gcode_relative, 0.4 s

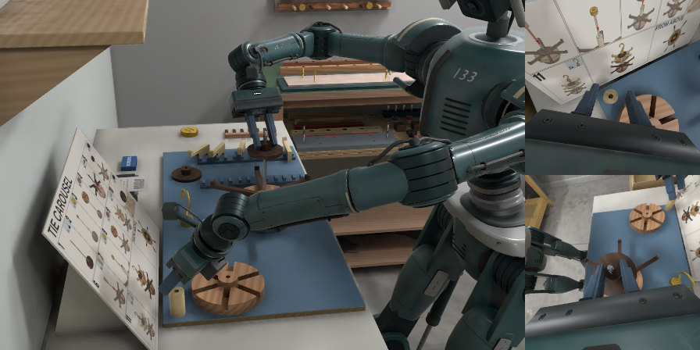R 448 -164 209, -6 69 -72, 100 9 0, 27. L 686 132 87, 43 -41 -80, -70 -72 -1, 48. Base. Camera 759 1068 756, -22 -87 -44, -97 24 1

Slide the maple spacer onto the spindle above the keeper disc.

T1 G91 G1 X-0.9 Y0.0 Z-67.8 A0.0 B0.0 C0.0 S0.0
